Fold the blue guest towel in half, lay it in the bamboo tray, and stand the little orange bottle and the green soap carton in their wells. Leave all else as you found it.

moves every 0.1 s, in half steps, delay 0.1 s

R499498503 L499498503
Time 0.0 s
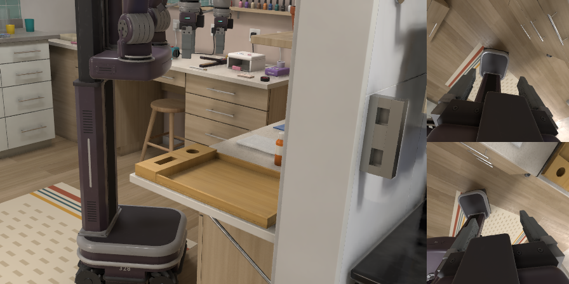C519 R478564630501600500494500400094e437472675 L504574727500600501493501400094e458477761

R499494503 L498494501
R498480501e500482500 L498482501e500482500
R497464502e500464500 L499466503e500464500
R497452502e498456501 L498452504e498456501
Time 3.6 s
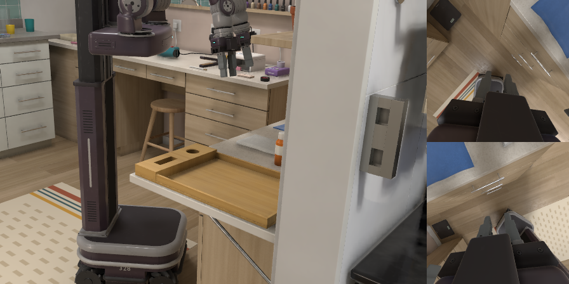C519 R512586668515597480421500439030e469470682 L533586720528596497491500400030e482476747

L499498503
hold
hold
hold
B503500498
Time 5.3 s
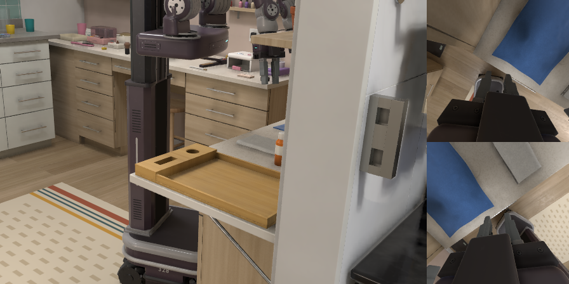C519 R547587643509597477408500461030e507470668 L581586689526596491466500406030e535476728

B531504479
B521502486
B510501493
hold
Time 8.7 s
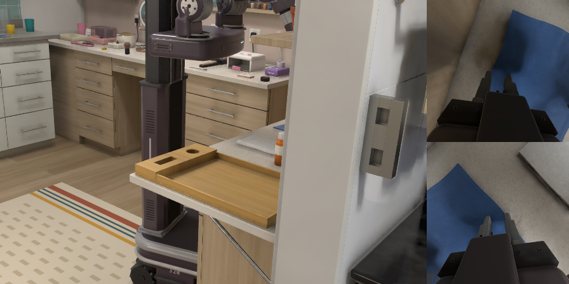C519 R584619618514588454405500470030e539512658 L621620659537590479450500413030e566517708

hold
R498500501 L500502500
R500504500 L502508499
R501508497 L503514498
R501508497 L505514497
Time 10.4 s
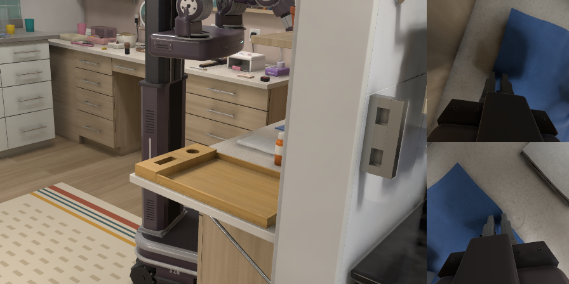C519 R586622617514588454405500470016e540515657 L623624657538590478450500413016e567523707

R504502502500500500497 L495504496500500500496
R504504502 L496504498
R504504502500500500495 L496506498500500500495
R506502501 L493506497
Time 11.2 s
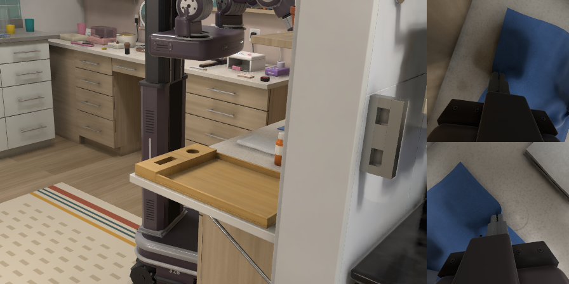C519 R588622617514588454405500470003e541515657 L622624655538590478450500413003e566524706

R488464515 L483462515
R484442519 L479440523
R477430524 L471426530
R468428527 L465424531502500503500
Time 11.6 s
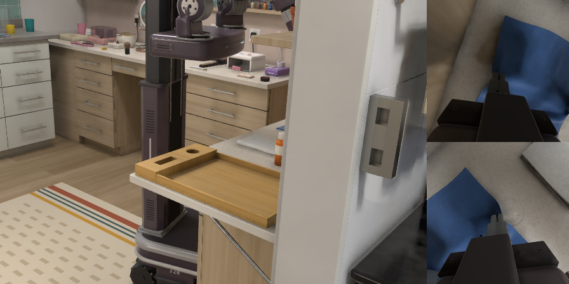C519 R586615620515588454405500470003e538508659 L619616657538590478450500413003e565514708

R461432529501502502500 L459428533503500505500
R454438531505502504500 L451436535505500508500
R447442533508500505500 L444442535507500512500
R442444532507500503500 L440444535508500514500
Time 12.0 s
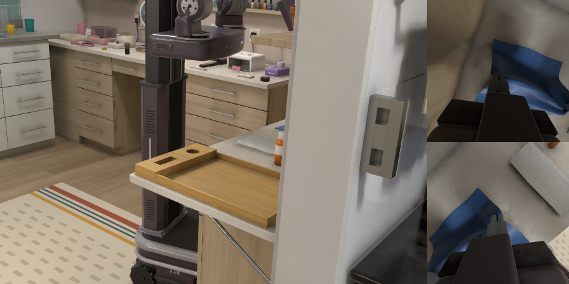C519 R578600626514588455405500470003e530493664 L611601664535591479450499413003e560496712

R440446533507502503500 L438444536508500514500
R443448533508502505500 L439448538508500514500
R445450532508500505500 L438448541508498514500
R449452532508494505500 L438452544507494515500
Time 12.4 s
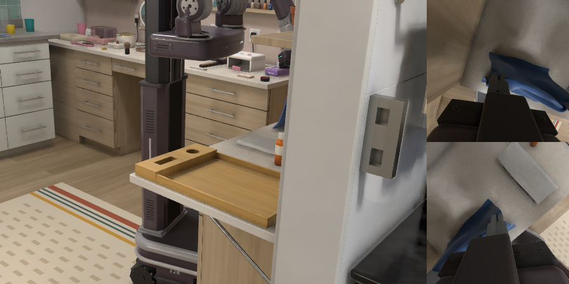C519 R566588633513591460405501470003e519480667 L598589672527595484450500413003e553482717

R455452533508488505500 L434456546507488515500
R457456534507484503500e462448512 L434460549507484515500e482478516
R461458532505484504500 L435460547506482513500
R465460531506486506500 L435460547506484513500
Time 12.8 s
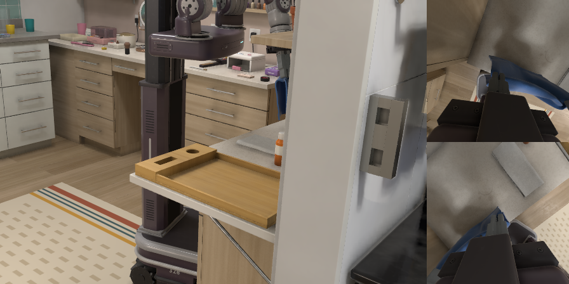C519 R555578640515593466408501462003e508468670 L585579681518598491457500410003e546471724

R467464530508486505500 L438464548506486513500
R469468526507486503500 L445468541505486511500
R473474521504488502500 L456472532504488510500
R485484514 L474484519
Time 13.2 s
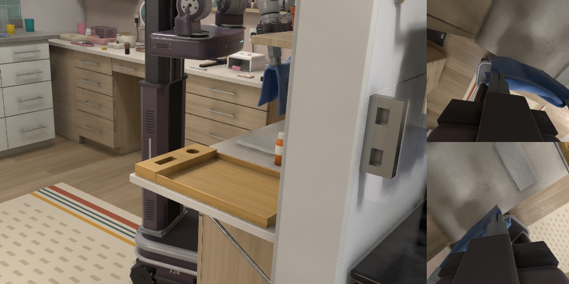C519 R548570646516594471412500452003e500460673 L572572691512599496468500405003e538462732

L491494508
R501498502 L499498503501498502500
hold
hold
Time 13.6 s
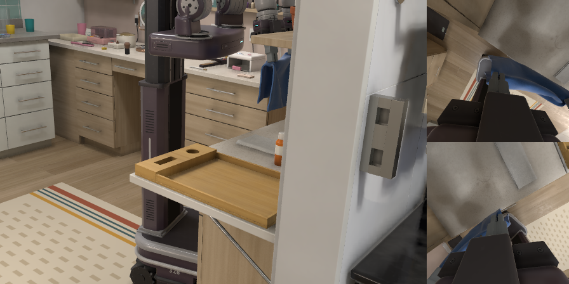C519 R546569647516595473413500450003e497458674 L569569693509600497470500404003e537461734

hold
R498498501500498500500
hold
hold
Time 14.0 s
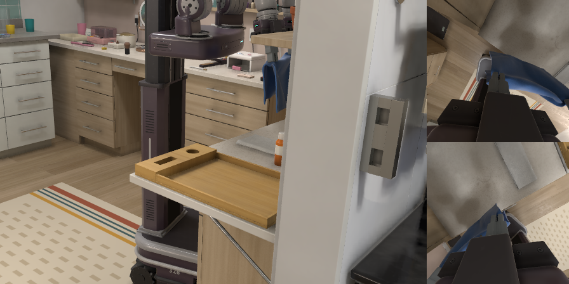C519 R546569647516595473414500450003e497458674 L569569693509600497471500404003e537461734

B500496500
B499490500
B498484500
B497478499
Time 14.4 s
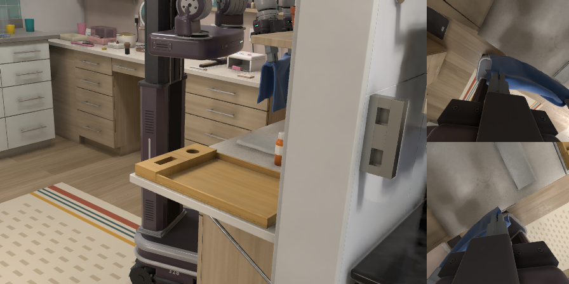C519 R546568646516595472414500449003e496458672 L568570692509600497471500404003e536461732

B496472499
B495467499
B494462499
B494457499
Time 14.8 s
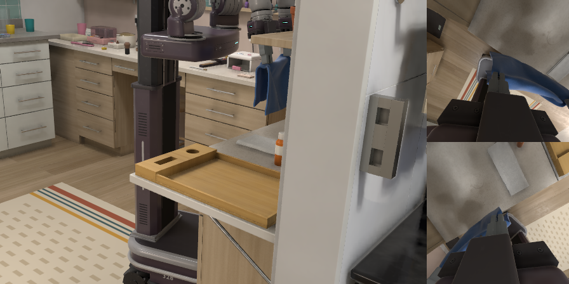C519 R540569635516595473414500450003e490458661 L562569681509600497470500405003e530461722

B493451499
B493447499
B492444499
B491440498
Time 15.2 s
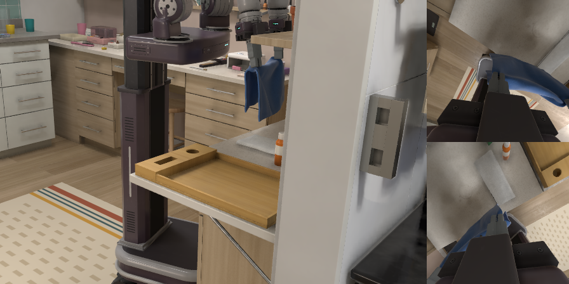C519 R529569616516595472414500450003e480458643 L551569662509600497470500405003e519461703

B491436498
B491434499
B491432499
B490430498
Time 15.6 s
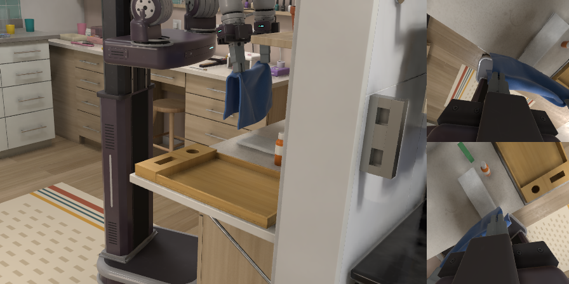C519 R514569592516595472413500450003e465458619 L537569638509600497470500405003e505461678

B490430498
B490428498
B490429498
B490429498
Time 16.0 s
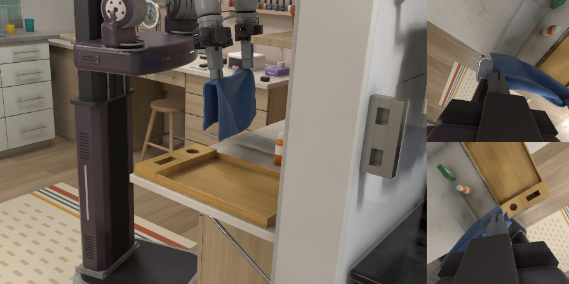C519 R498569564516595472413500451003e449458591 L521569610509600497469500405003e489461651

B490430499
B490431499
B491433498
B491436498
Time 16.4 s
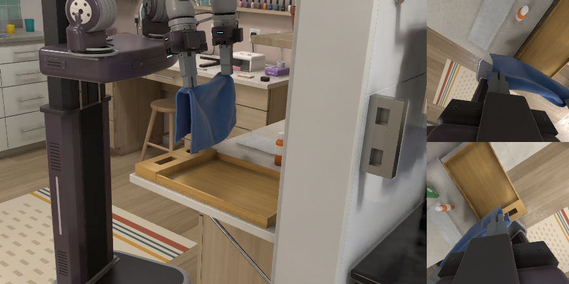C519 R482569537516595472413500451003e433458564 L505569582509600497469500405003e473461624

B492439499
B492442499
B492447498
B493451499
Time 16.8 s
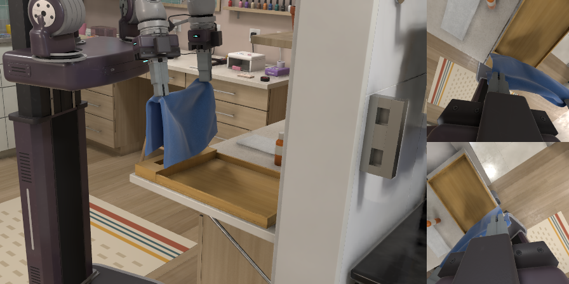C519 R467569512516595472413500451003e419458540 L490569558509600497468500405003e459461600

B494455499
B495460499
B495465499
B496471499
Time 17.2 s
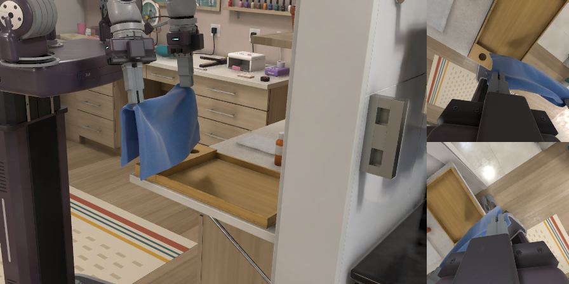C519 R456569495515595472412500452003e408458523 L480569540509600497468500405003e449461582

B497477500
B497483500
B498488500
hold
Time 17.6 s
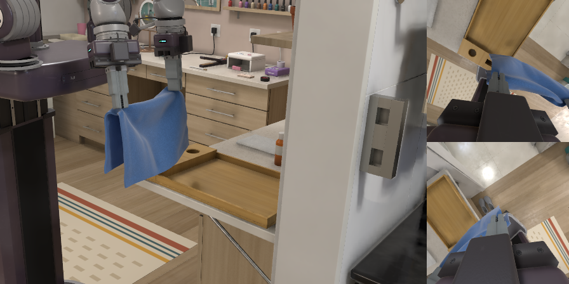C519 R450569485515595472412500452003e402458514 L474569531509600497468500405003e443461573

hold
hold
hold
hold
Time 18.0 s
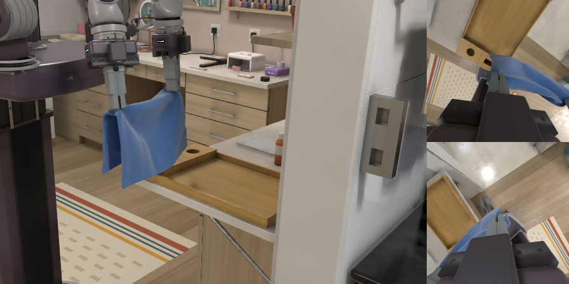C519 R450569485515595472412500452003e402458513 L474569530509600497468500405003e443461572

hold
hold
hold
hold
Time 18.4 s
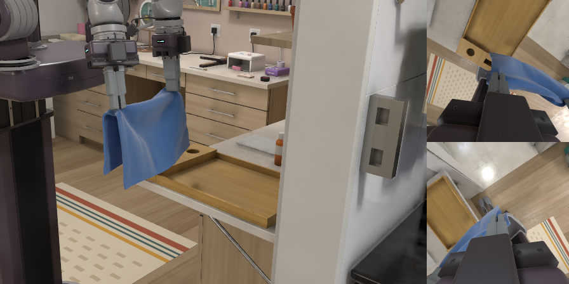C519 R450569484515595472412500452003e402458512 L473569530509600497468500405003e443461572

hold
hold
hold
hold
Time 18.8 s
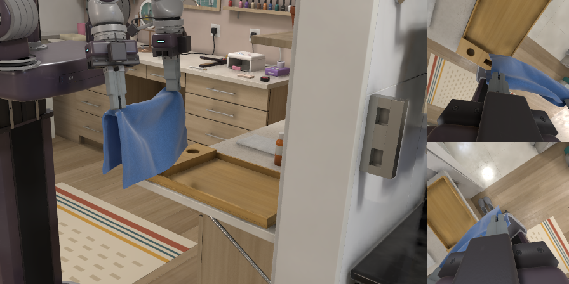C519 R450569485515595472412500452003e402458513 L474569530509600497468500405003e443461572

hold
hold
hold
hold
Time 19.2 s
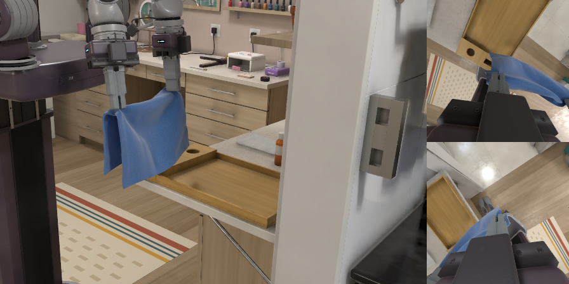C519 R450569485515595472412500452003e402458513 L474569530509600497468500405003e443461572

hold
hold
hold
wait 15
R524494490500484500500 L496494498501484502500
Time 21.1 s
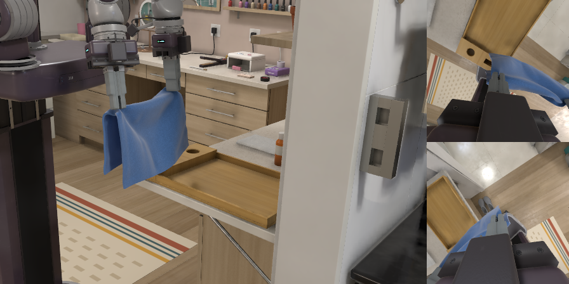C519 R450569485515595472412500452003e402458512 L474569530509600497468500405003e443461572

R549490477501470502500 L496490493499468503500
R557488471501466502500 L496488490499464503500
R559488473500464500500 L496488490500466504500
R558488476500464500500 L494490490500466504500
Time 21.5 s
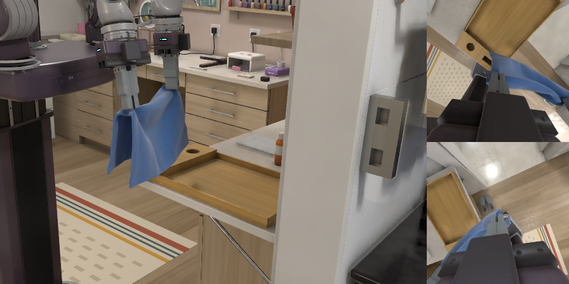C519 R458567480519595476422500437003e408457509 L473568529508600499486500401003e442461571

R557490478502464499500 L494492490499464503500
R558492480502464499500 L494492487499464503500
R558494483500464500500 L495494484499464503500
R559496489500464500500 L497498483498464504500
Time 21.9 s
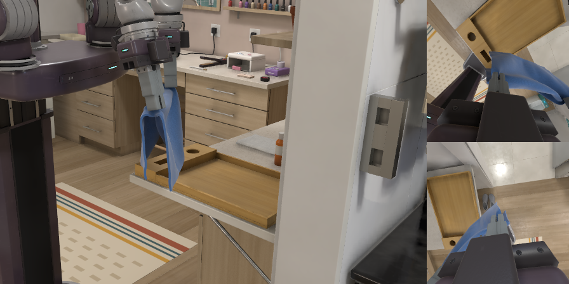C519 R472565475524596483442500419003e416459503 L472566526505600501513500401003e442461569

R560498491500464500500 L496498482498464504500
R560500493500464500500 L496500479498464504500
R559502496500464500500 L498502478498466504500
R558504499500464500500 L499504475498466504500
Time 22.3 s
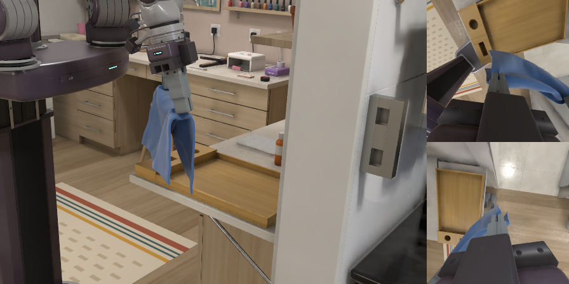C519 R486565472526596490466500406003e424463499 L472566521502600501540500408003e443463566

R557506500500464500500 L497506473498464501500
R556508503500464500500 L499508472498464501500
R554510504500464500500 L502508468497464502500
R551512506500464500500 L503512467495464503500
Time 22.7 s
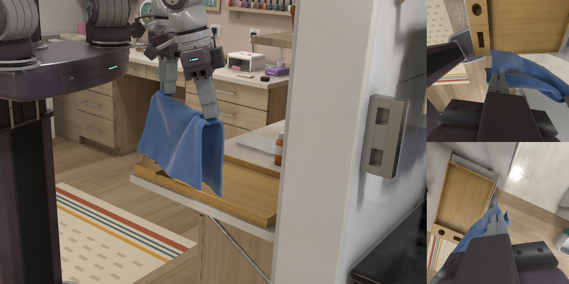C519 R499567471527596498492500400003e432470496 L472568515500600501563500422003e445466562

R546514506500464500500 L500516467497466502500
R540520503499464498500 L499520468497466502500
R531528500499468498500 L495526470497468502500
R515546490500482500500 L489544467498482501500
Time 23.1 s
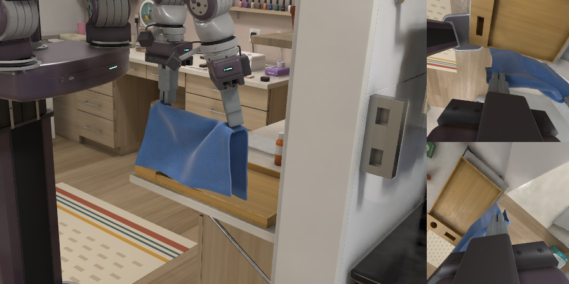C519 R510571472526596505520500402003e440479493 L472572507499600499581500442003e447471556

R498560482500494500500 L482560467497494499500
R487562480 L480562472
R484552482 L483552480
R487530491 L487532491
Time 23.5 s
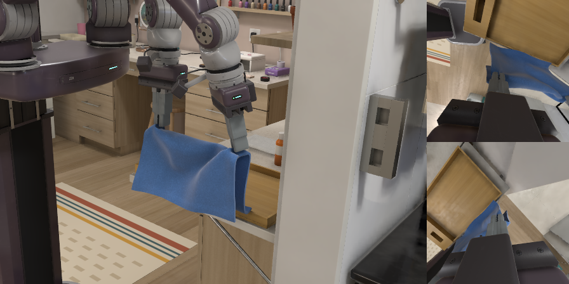C519 R511583468525596508528501404003e445488488 L469584500498600498586500449003e447480549

R493510500 L494512499
hold
hold
R498498501
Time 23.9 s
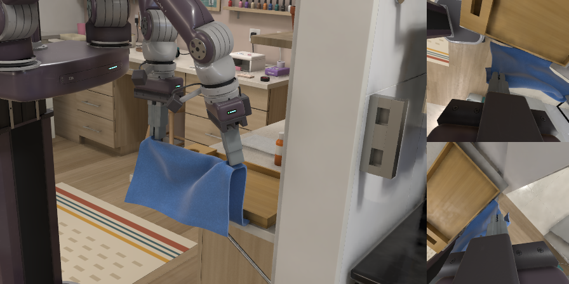C519 R509588467525596507528500404003e445490487 L467589498498600497586500449003e447483546

hold
hold
hold
hold
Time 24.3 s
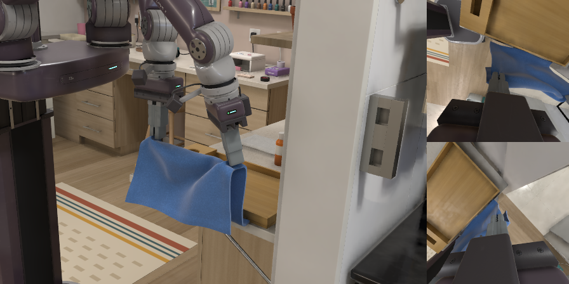C519 R509588466525596508528500404003e445490487 L468589498498600497586500449003e447483546

hold
hold
hold
hold
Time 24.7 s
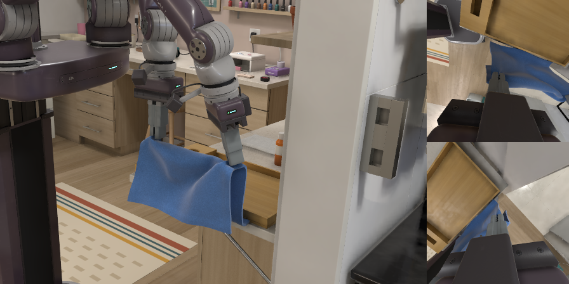C519 R509588467525596507528500404003e445490487 L468589498498600497586500449003e447483546

hold
hold
hold
hold
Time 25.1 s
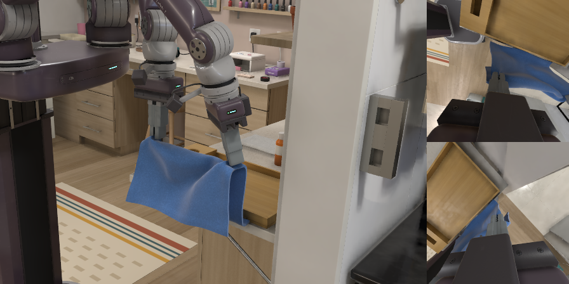C519 R509588467525596507528500404003e445490487 L468589498498600497586500449003e447483546

hold
hold
hold
hold
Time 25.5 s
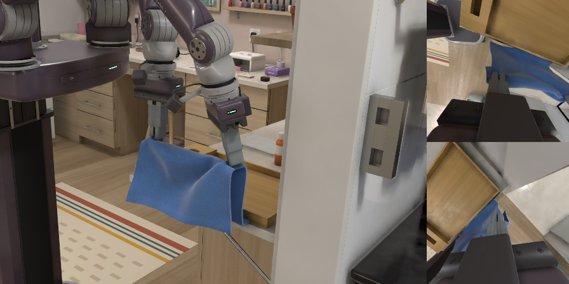C519 R509588467525596507528500404003e445490487 L468589498498600497586500449003e447483546

hold
hold
hold
hold
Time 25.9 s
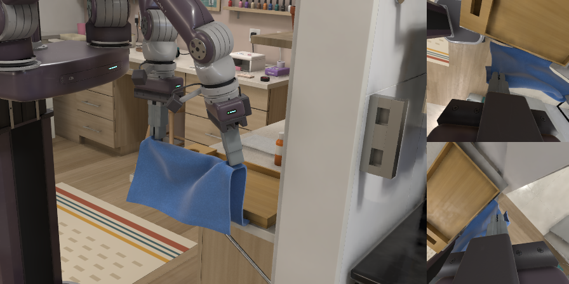C519 R509588467525596507528500404003e445490487 L468589498498600497586500449003e447483546

hold
hold
hold
R517512523501498497500 L515514524
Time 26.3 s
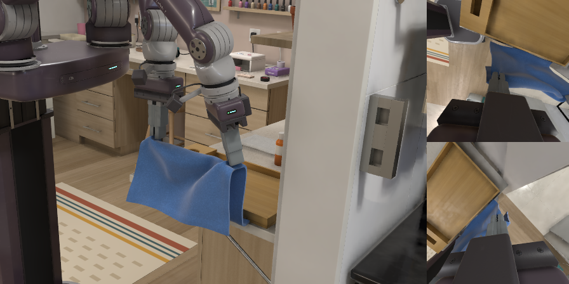C519 R509588467525596507528500404003e445490487 L468589498498600497586500449003e447483546

R535528544501500494500 L533530545502500499500
R545538557500500493500 L544538560
R548542562500500493500 L549542566
R550542565502500492500 L550544568
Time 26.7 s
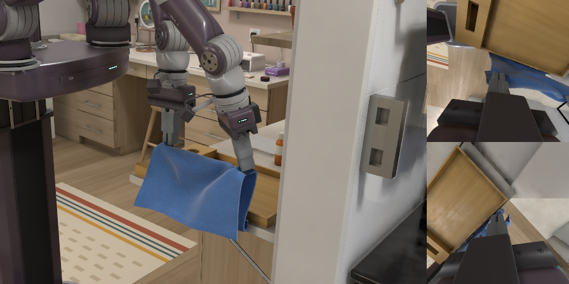C519 R517595476528596508528500404003e449495490 L475596507498600498586500448003e452484548

R550540565502500492500 L550540565
R553538566502500492500 L550540565503500498500
R553538566502498492500 L553540566
R550538565501498490500 L553538566
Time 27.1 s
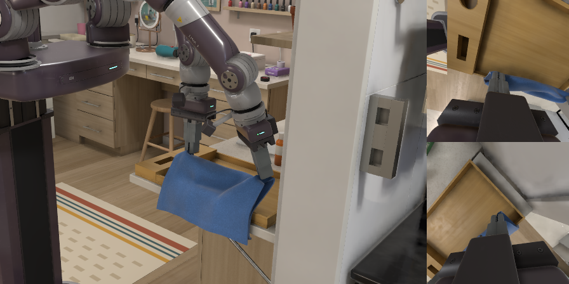C519 R529604490532594509527500404003e456505497 L487605522499600499586501448003e462488552

R553538566503500489500 L552538564501498497500
R553534566504500491500 L552536564
R549532564502500492500 L553534562
R542528556502500492500 L546530554503500498500
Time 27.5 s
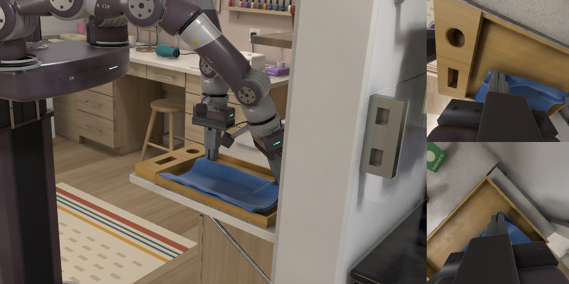C519 R540612504538592511528500404003e461518505 L499614536499600499586500449003e472494558

R537524548 L539524547
R532518539501500494500 L531518538
R524514530501500494500 L522514528
R512506516 L512506516
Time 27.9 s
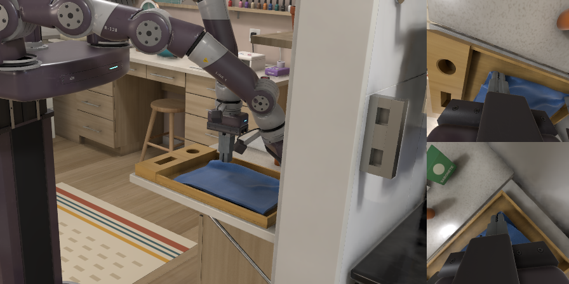C519 R548618513541591512527500404003e463532511 L507619545499600500586501448003e479499564

R501500506 L503500505
hold
hold
R497498499
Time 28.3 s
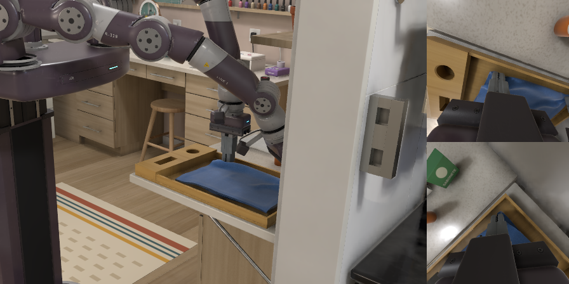C519 R550619515542590512527500404003e463536512 L508620546500600500586500449003e481500565

hold
L497498499
hold
L499498498
hold
L497498499
